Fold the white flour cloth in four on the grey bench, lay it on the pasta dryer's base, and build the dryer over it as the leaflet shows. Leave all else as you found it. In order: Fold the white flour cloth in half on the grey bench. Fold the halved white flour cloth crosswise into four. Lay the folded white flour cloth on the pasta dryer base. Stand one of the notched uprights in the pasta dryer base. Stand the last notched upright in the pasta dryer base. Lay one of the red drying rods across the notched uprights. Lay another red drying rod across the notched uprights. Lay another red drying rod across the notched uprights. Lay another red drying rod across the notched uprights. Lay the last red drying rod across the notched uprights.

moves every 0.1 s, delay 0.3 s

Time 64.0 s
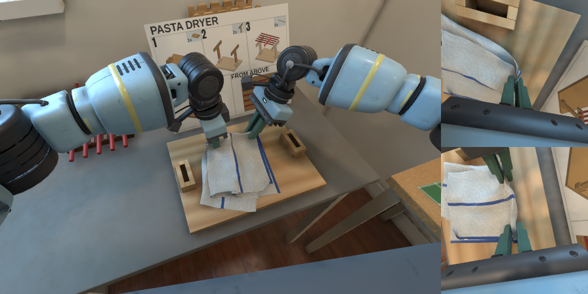C553 R525617350462592486466500594012e601561305 L500617341512599504466500594005e431560294 E492553

hold
hold
hold
hold
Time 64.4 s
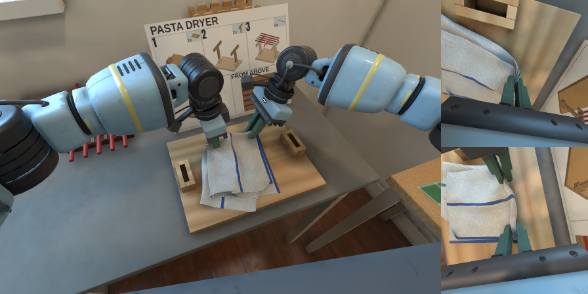C553 R525617350462592486466500594024e601561305 L500617341512599504466500594013e431560294 E492553

hold
R499499502 L499498502
R496494511 L496494511
R493486519 L493486520
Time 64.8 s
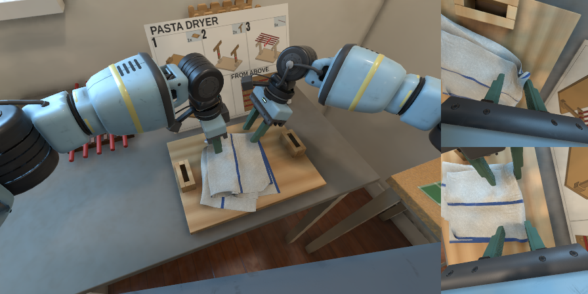C553 R525617350462592486466500594040e601561305 L500617341512599504466500594040e431560294 E492553

R494473517 L494473518
R496461510 L496461510
R499454504 L499454504
R500455501 L500456501e502474503
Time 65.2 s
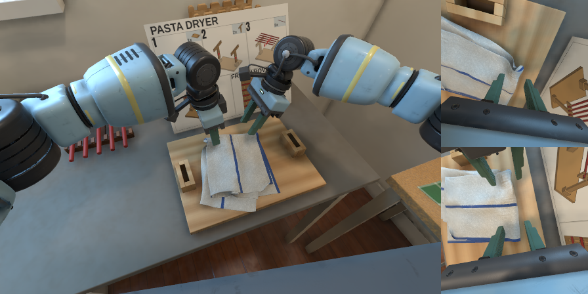C553 R523611356462592486466500594040e596558307 L498611347512599504466500594040e433556294 E492553

R500466500 L500466500
R500476500e500486501 L500476500
R500487500e501489500 L500487500
Re500496500
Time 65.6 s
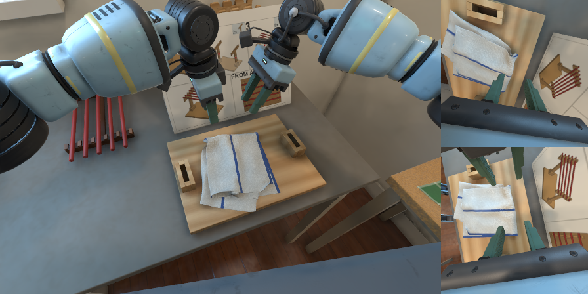C553 R522593357462592486466500594040e595550309 L497593349512599504467500594040e433546296 E492553

hold
hold
hold
hold
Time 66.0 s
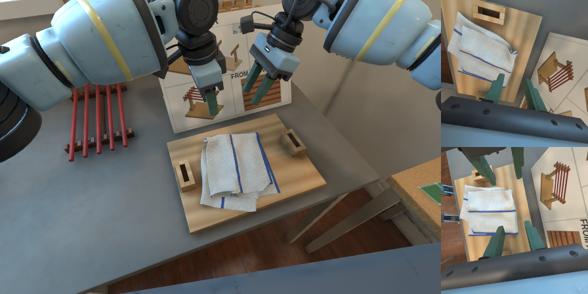C553 R522589357462592486466500594040e595547309 L497589349512599504467500594040e434545295 E492553

R503502492500497501460 L507503487501497498460
R506506483500495501500 L514506473502494496500
R509509475499493501500 L519509462503492495500
R509511471499491502500 L522511456504491493500
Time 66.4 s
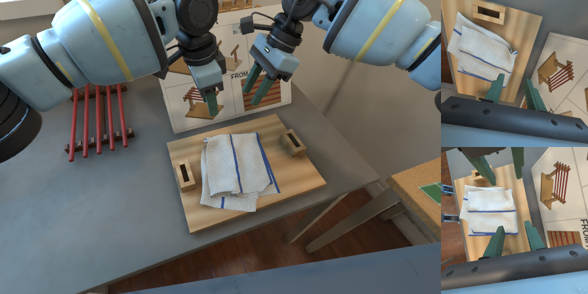C553 R523590356462591486464500593036e596548308 L499590346513599505465500594033e432545295 E492553

R510515469499490502500 L522515454504490493500e484513496
R510518470499490501500 L522518455504490493500e490513497
R510523471499491501500 L522522456503491493500e495518497
R509525473499492502500 L521526458503492493500e500521497
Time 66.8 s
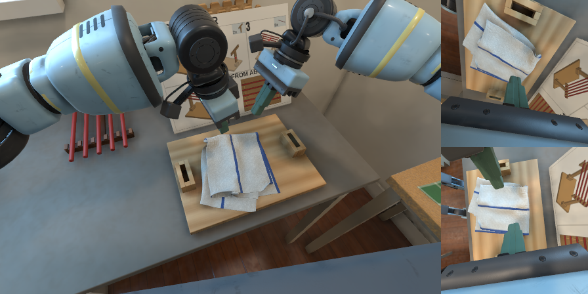C553 R526595344462590480453500588000e605552305 L507595329520597513453498588000e425551294 E492553

R509527475499492501500 L520528461503492494500
R508527476499492501500 L518528463503492494500
R506522480499494501500 L514522470502494495500
R504515486500496501500 L510515479501496497500
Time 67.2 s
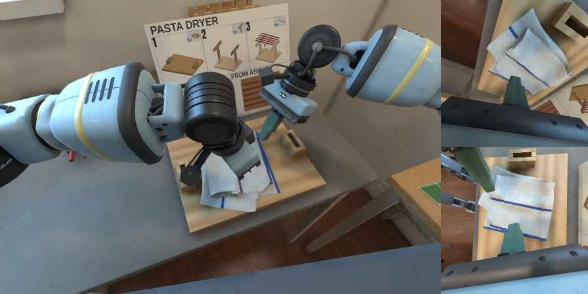C553 R530605332464590474442500582000e612557300 L517606311528594522442498581000e425559293 E492553

R502508494 L505508489501498498500
R501503498500499500500
hold
hold
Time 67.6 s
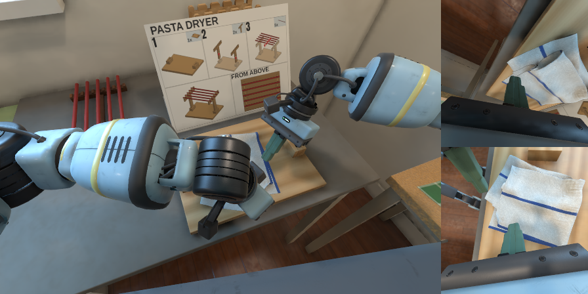C553 R532613326464589472437499578000e615560298 L521613301531591526436500577000e427566292 E492553

R500510502 L500510501
R500519503 L499519501
R499523503499500499500 L499523500
R499520503 L499520500
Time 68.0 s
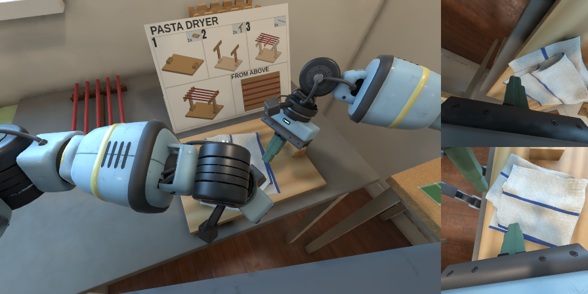C553 R532614326465589472436499577000e614561298 L521614301531591526436500577000e427567291 E492553

R500512501 L499512500e500503499
R500504500 L500504500499500500500
R500500500
hold
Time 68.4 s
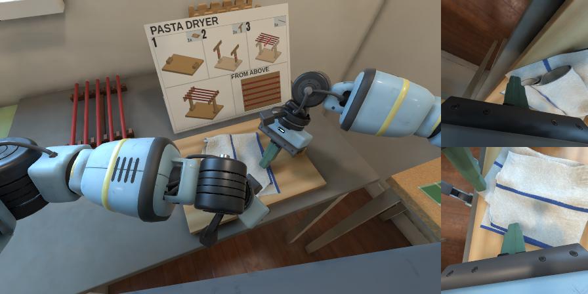C553 R532622327465589471436501577000e613565298 L521622301531591526436500577000e427571290 E492553

hold
R500501500 L500500500
L500501500
R499502499 L501502500
R499502499 L501502501
R499502499
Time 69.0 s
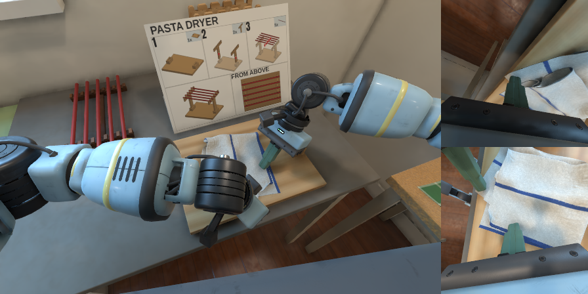C553 R532622327465589471436500577000e612565298 L521622301531592525436500577000e427571290 E492553

L501502501
L503502502
R500502500 L506501503
L509501504
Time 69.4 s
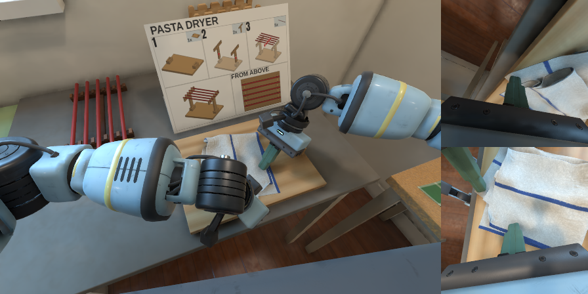C553 R532623327465589471436500577000e612565298 L521623302531592525436500577000e427571290 E492553

L511500505
L512499506
R500501500 L512498506
L513498506
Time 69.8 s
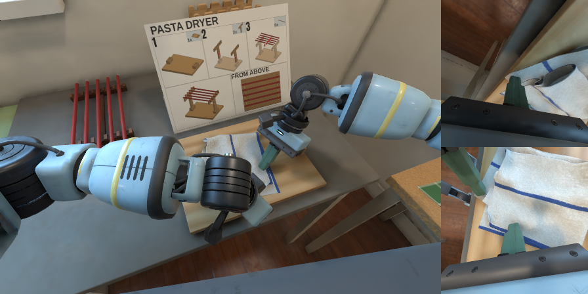C553 R532623327465589471436500577000e612565298 L524623303531592525436500577000e430571291 E492553

L512500507
L512501507
L511502507
L510501506
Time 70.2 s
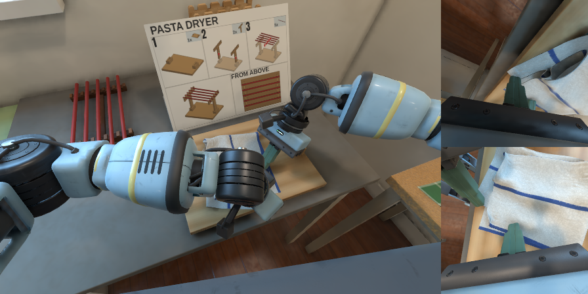C553 R532623327465589471436500577000e612565298 L529622306531592525436500577000e436571291 E492553

L507501505
L504501503
hold
hold
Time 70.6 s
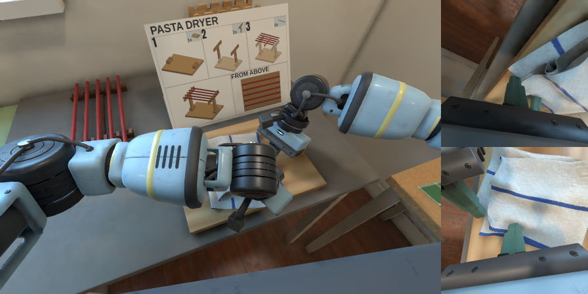C553 R532623327465589471436500577000e612565298 L533623308531592525436500577000e440571292 E492553

hold
R500502500 L495492497
L490485493501500500500
L485487489
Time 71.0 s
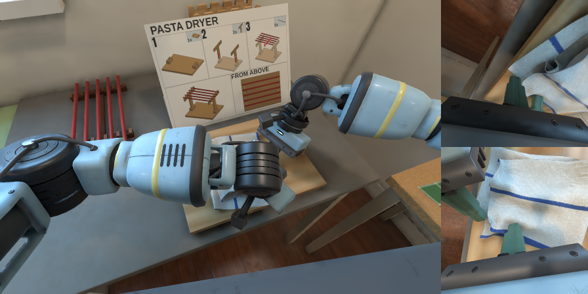C553 R532623327465589471436500577000e612565298 L534623309531592525436500577000e440571292 E492553

L482494488
L488497492
hold
hold
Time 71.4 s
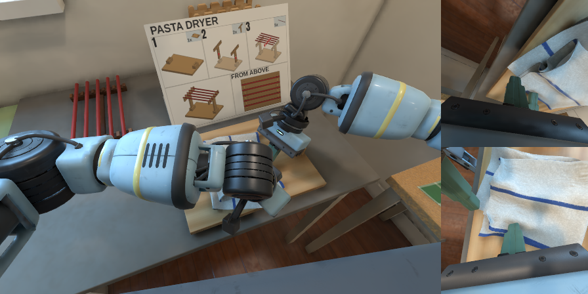C553 R532623327465589471436500577000e612565298 L528618305531591526436500577000e434570292 E492553

hold
L500506501503499503500
L501510502506498505500
L502511501506498506500
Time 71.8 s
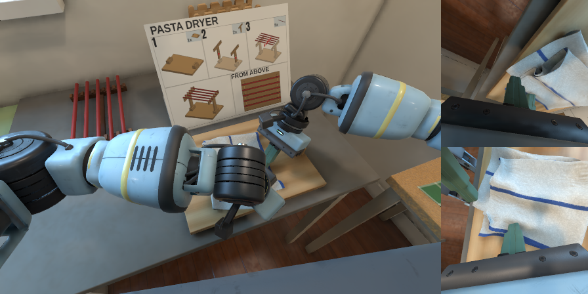C553 R532623327465589471436500577000e612565298 L527618304531591526436500577000e433570292 E492553

L501509502505498505500
L501506501504499503500
hold
hold
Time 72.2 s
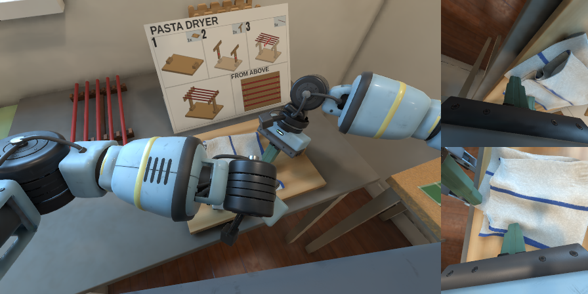C553 R532623327465589471436500577000e612565298 L528622304523591534434489575000e438570292 E492553

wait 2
R499502499 L500501501
L500503501
L501503501
R500503500 L501504501
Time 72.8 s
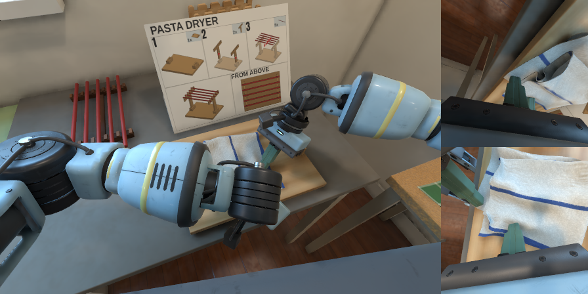C553 R532623327465589471436500577000e612565298 L528623305522591536434487574000e439570292 E492553

R500503500
L501503502
L502503504
L504503507
L506502508
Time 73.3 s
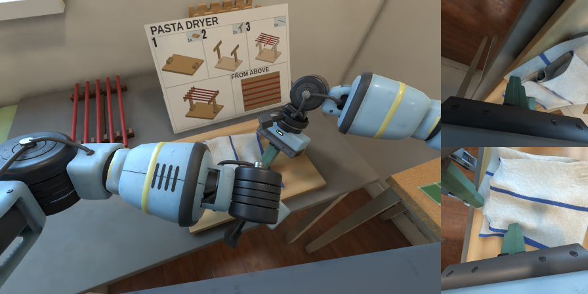C553 R532623327465589471436500577000e612565298 L528623305522591536434487574000e439571292 E492553

L506501509
L506500509
L507500509
L507500508
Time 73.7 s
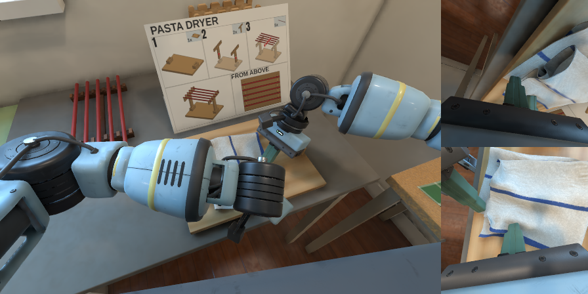C553 R532623327465589471436500577000e612565298 L530623308522591536434487574000e441570292 E492553

L506500508
L505500507
L504501505
hold
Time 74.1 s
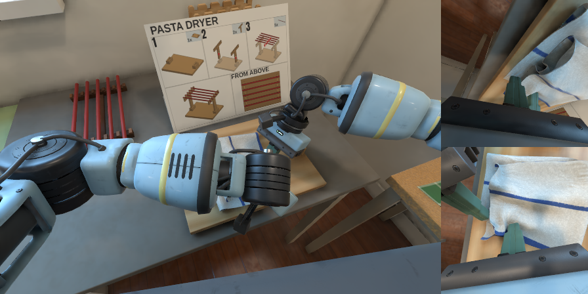C553 R532623327465589471436500577000e612565298 L533623311522591536434487574000e444570292 E492553

hold
L500501501
hold
R501494501
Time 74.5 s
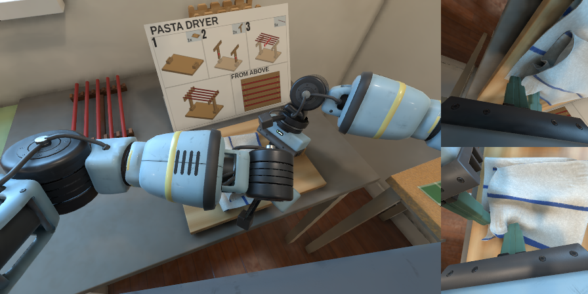C553 R532623327465589471436500577000e612565298 L534623312522591536434487574000e445570292 E492553

R504484503
R505475504
R505471504
R503471503
R502474502
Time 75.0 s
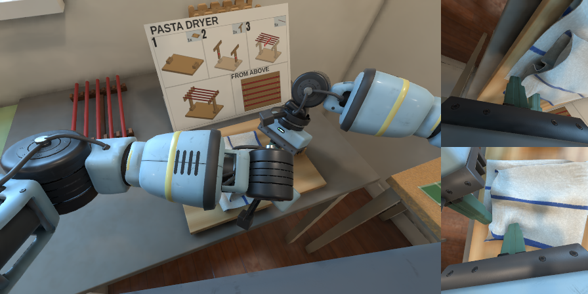C553 R533619328465589471436501577000e613563298 L534623312522591536434487574000e445570292 E492553

R502482502
R501492501
hold
hold
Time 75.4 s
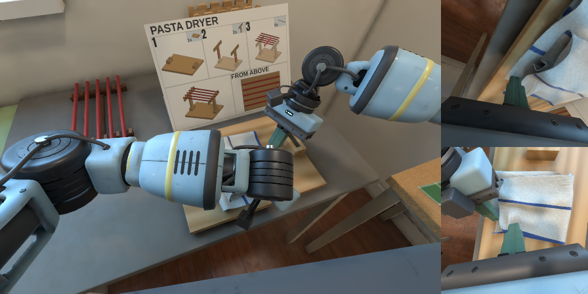C553 R534607329465589471437500577000e614558298 L534623312522591536434487574000e445570292 E492553

hold
hold
L496487495
L490474489
L483469485
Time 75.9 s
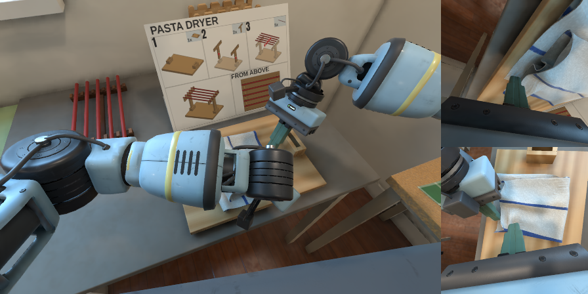C553 R534606329465589471437500577000e614558298 L534623312522591536434487574000e445570292 E492553

L477471483
L474472482
L474473482e478486501
L478477485e481486501
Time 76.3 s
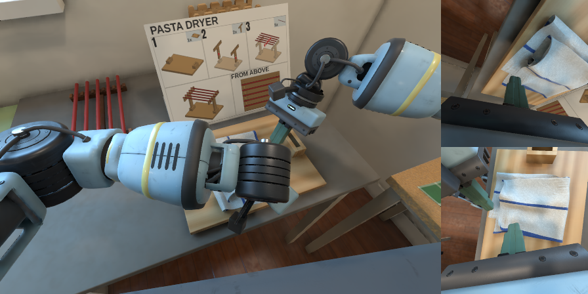C553 R534606329465589471437500577000e614558298 L527611306522590536434487574000e438565293 E492553

L483483489e486489500
L490491494
L497497498
hold
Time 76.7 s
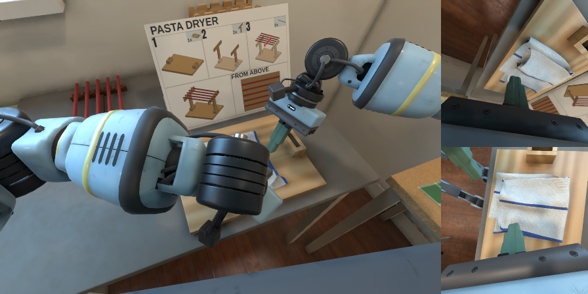C553 R534606329465589471437500577000e614558298 L517601300523590536434487574000e430560294 E492553

hold
R500500499500504498540 L487496499498500500540
R500501498500510496540 L472491498497500500500
R499501496499517494540 L457485497496500500500
